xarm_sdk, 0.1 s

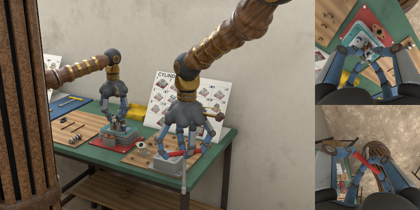R 314 -352 239, 0 0 -100, -91 42 0, 103, tips 0 -61 178, 14 0 178, 0 61 178, -13 0 178. L 478 279 119, 0 0 -100, -94 -34 0, 58, tips 0 38 178, 31 0 176, 0 -39 178, -31 0 176. Base. Camera -438 -1083 807, 61 70 -36, 75 -66 0
right.set_servo_cartesian([314.0, -352.4, 238.6, 179.8, 0.0, -114.9])
right.set_gripper_position(447)
right.move_thumb(0.0, -61.1, 177.9)
right.move_index(14.4, -0.5, 177.8)
right.move_middle(-0.2, 61.4, 177.8)
right.move_ring(-13.3, -0.2, 177.9)
left.set_servo_cartesian([478.1, 278.9, 119.3, -180.0, 0.1, -70.2])
left.set_gripper_position(251)
left.move_thumb(0.0, 38.3, 178.1)
left.move_index(31.4, -0.1, 176.1)
left.move_middle(0.2, -38.9, 178.3)
left.move_ring(-31.5, 0.0, 176.0)
base.move(0.0, 0.0, 0.0)

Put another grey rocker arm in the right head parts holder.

right.set_servo_cartesian([314.1, -352.3, 239.1, 179.8, 0.0, -114.9])
right.set_gripper_position(384)
right.move_thumb(1.0, -31.2, 168.9)
right.move_index(-19.7, -0.5, 151.8)
right.move_middle(1.2, 20.4, 163.8)
right.move_ring(19.6, -0.3, 154.0)
left.set_servo_cartesian([478.4, 278.6, 120.9, -180.0, 0.1, -70.2])
left.set_gripper_position(187)
left.move_thumb(0.0, 32.8, 176.2)
left.move_index(31.3, 0.0, 176.1)
left.move_middle(0.2, -30.8, 175.7)
left.move_ring(-32.2, 0.0, 175.7)
base.move(-0.2, 0.0, 0.0)
